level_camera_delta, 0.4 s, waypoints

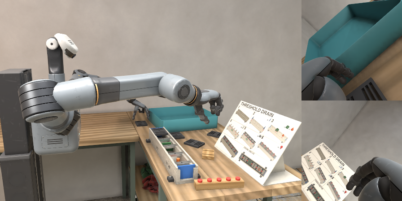R 208 236 834, 39 87 31, 68 -50 54, 31, tips 17 23 124, 26 71 124, 6 70 124, -13 40 66. L -71 511 1756, 1 100 0, -98 1 -20, 91, tips 17 7 124, 28 -100 125, 6 -101 125, -13 -40 66. Base. Camera 565, 0 21 98, 100 0 0

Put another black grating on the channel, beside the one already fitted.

R500500499t500500500i499499500m500500500r500500500 L500543502501499500500t500500500i500500500m500500500r500500500 B500500500
